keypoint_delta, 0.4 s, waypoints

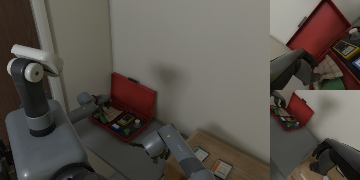R 96 861 730, 0 100 0, 45 0 89, 20, tips 17 28 123, 25 65 124, 6 65 124, -14 65 121. L -187 978 1217, 5 96 29, -60 26 -75, 20, tips 17 -29 123, 25 -65 124, 6 -66 124, -14 -65 121. Base. Camera 1855, 0 57 82, 100 0 0

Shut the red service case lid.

R499500500498500497502499505t500500500i500500500m500501500r500499500 L501473493489504485507498508t500510500i501491500m500491500r499490500 B500500500
